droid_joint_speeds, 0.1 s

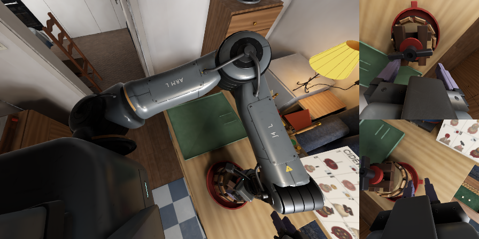R joints 93 65 -110 120 -36 -11 92, 499 -195 247, 43 44 -79, 72 -69 0, 30. L joints 107 2 -113 101 -65 13 123, 403 -37 251, 0 0 -100, -91 -41 0, 94. Torso joints 773. Base. Camera 180 59 825, 14 42 -90, 95 -32 0

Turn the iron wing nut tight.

[-0.05, -0.02, -0.02, -0.03, 0.07, -0.03, -0.04, 0.68, -0.12, -0.54, -0.08, -0.88, -0.07, 0.24, -0.08, 0.00, 0.025, 0.000, 0.000, 0.00]
